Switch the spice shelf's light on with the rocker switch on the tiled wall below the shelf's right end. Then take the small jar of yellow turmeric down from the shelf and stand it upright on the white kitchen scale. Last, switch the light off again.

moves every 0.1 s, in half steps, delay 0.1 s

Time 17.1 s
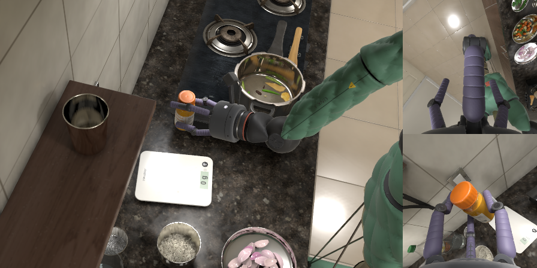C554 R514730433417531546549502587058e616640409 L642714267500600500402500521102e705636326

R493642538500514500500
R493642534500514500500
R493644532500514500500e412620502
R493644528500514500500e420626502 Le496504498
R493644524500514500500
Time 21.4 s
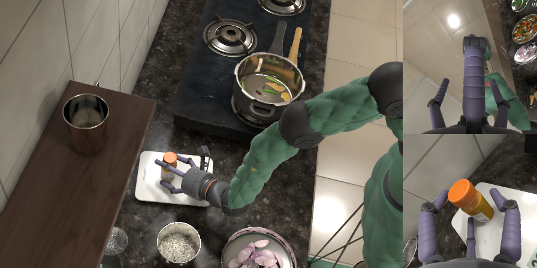C554 R509808445426531559563503578083e578704410 L642714267500600500402500521102e705636326

L506496502
R510492498
R518484490
R530470481
R537456473
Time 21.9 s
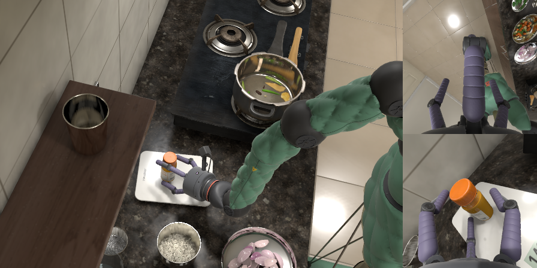C554 R511806443426531559563503578083e579702410 L642714267500600500402500521102e705636326

R539440471
R539432473
R533430477e510432488
R528440483
R518456490
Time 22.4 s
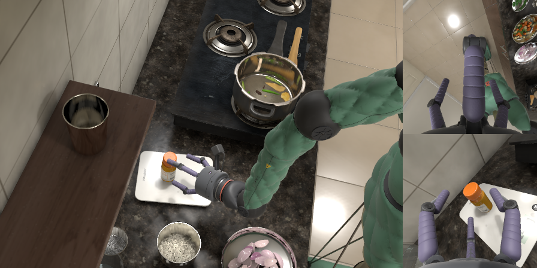C554 R518796438426531559563503578083e582692407 L642714267500600500402500521102e705636326

R510474496
hold
hold
hold
R504476500
R504452500500498500500
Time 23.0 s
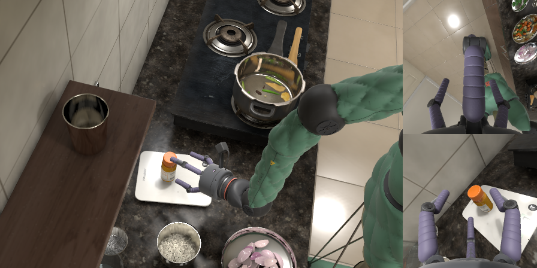C554 R519792437426531559563503578083e582687407 L642714267500600500402500521102e705636326

R500418500500496500500
R494394500498494498466
R478376501498494498500
R464368503498494498460
R446370503500494498460
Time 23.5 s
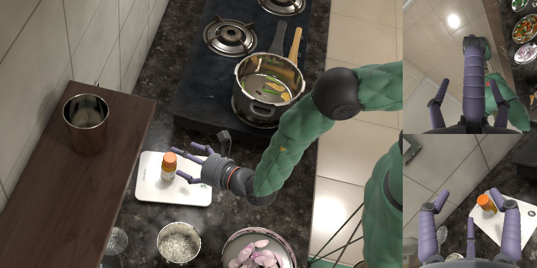C554 R518777436424532557561503579083e587673408 L642714267500600500402500521102e705636326

R430376506500494498460
R416386508500494498460
R404394510498492500466
R396406513498492500500
R388416515498492500500
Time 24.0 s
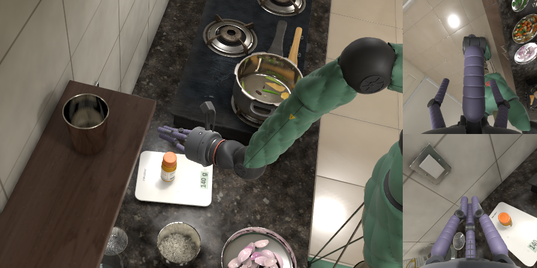C554 R504754437422534553557502582002e593656409 L642714267500600500402500521102e705636326

R382430517
R380444519
R390460519
R408476518
R432490518
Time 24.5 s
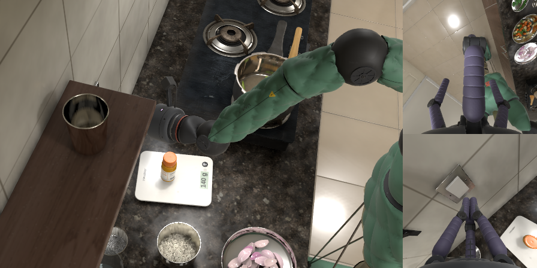C554 R480740440421534551555503584002e587654410 L642714267500600500402500521102e705636326

R452498519
R466502517
R474500513
R484500508
hold
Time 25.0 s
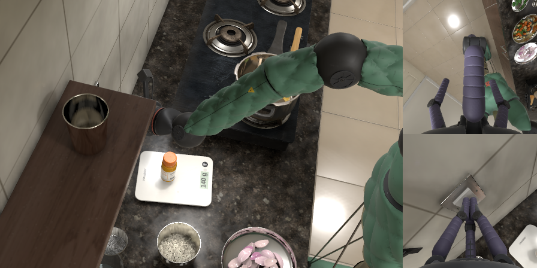C554 R469740443421534550554503584002e581658411 L642714267500600500402500521102e706636326

hold
R498496504
hold
hold
R518494496
R542490487500500500529
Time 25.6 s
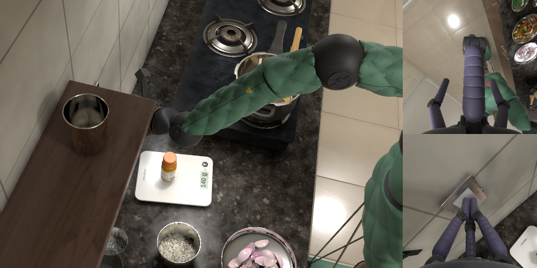C554 R468740443421534550554503584002e580659411 L642714267500600500402500521102e705636326

R575484474
R601474462500500500540
R613470453500500500540
R613468453500500500540
R593474460500500500540
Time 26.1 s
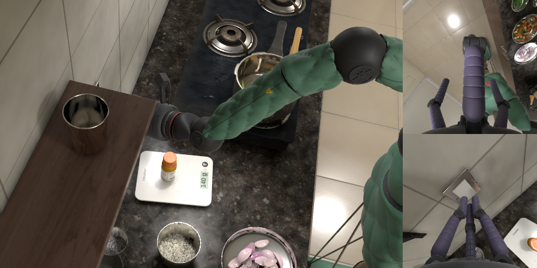C554 R481737438420534550554503584019e589651410 L642714267500600500402500521102e705636326

R571480470500500500540
R544488483500500500540
R524492493500502500532
hold
hold
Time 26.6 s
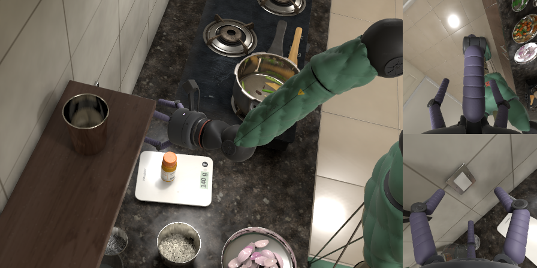C554 R494734432420534550554503584102e598645408 L642714267500600500402500521102e705636326

hold
hold
hold
hold
hold
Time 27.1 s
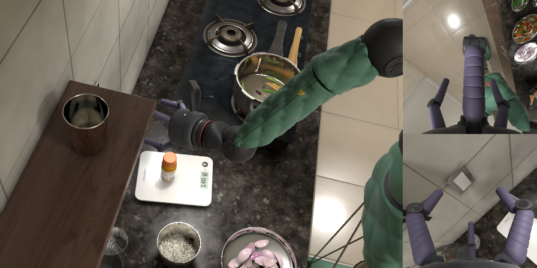C554 R495734431421534551555503584102e598645408 L642714267500600500402500521102e705636326

hold
hold
R504496502
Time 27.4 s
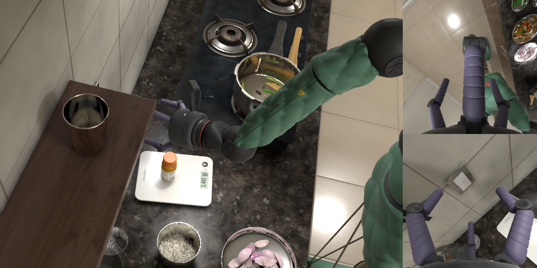C554 R495734431421534551555503584102e598645408 L642714267500600500402500521102e705636326

done
